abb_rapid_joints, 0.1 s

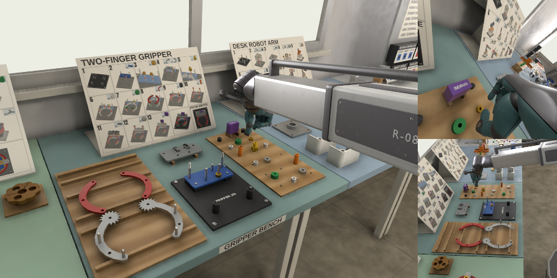R joints 10 78 249 -33 -58 65, 819 -212 28, 0 1 -100, 48 -88 0, 8, tips 17 29 104, 18 67 105, 6 36 87, -8 32 78, -18 32 71. Torso joints 637. Base. Camera 83 401 510, 75 -45 -48, -49 -87 5
MoveAbsJ [10.0,77.9,249.0,-33.4,-57.6,64.8], vmax, fine, tool0;
g_MoveTo 8.0;
Set_thumb [17.2,28.5,103.9];
Set_index [17.9,66.9,105.5];
Set_middle [6.2,36.1,86.6];
Set_ring [-8.5,31.7,78.2];
Set_little [-18.3,32.3,70.5];
Set_torso [637.3];
Set_base [0.0,0.0,0.0];

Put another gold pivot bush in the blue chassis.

MoveAbsJ [10.0,77.5,249.8,-33.5,-57.2,65.0], vmax, fine, tool0;
g_MoveTo 7.7;
Set_thumb [17.1,28.6,103.9];
Set_index [17.7,67.3,105.4];
Set_middle [6.4,36.2,86.7];
Set_ring [-8.8,30.9,76.7];
Set_little [-17.7,32.8,70.9];
Set_base [0.1,-0.1,0.0];
